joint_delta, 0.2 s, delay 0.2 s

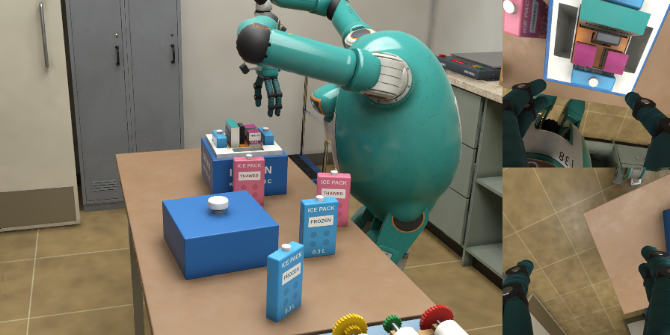R joints 87 102 -58 111 110 -99 -56, 371 -401 1096, 0 0 -100, 0 100 0, 126, tips 0 -75 146, 12 74 147, -12 74 147. L joints 110 42 -71 115 -74 90 35, 332 9 1045, -1 0 -100, 46 -89 -1, 95, tips 0 57 145, 12 -56 147, -12 -56 147. Torso joints 472. Base. Camera 237 1779 1504, 7 -94 -34, -100 -8 1

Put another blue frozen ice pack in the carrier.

R501499501501500499503500 L500502500501500500500501i500500500m500500500 B504457602
